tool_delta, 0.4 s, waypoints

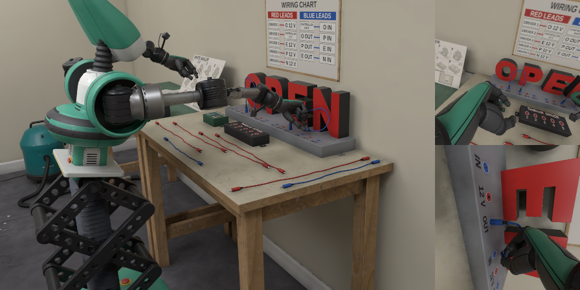R 307 507 1703, 54 70 -47, 68 -4 74, 0, tips 14 36 125, 16 57 126, 7 44 63, -10 42 56, -22 41 51. L -125 326 1966, 59 71 -40, -56 0 -83, 11, tips 15 -28 124, 15 -65 126, 6 -43 75, -10 -40 66, -21 -40 59. Base. Camera 578, -2 31 95, 100 6 0

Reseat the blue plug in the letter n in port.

R481474485477502476500t502517494i503483493m500500500r500501500l500500500 L500501500500500500501t500500500i500500500m500500500r500500500l499500499
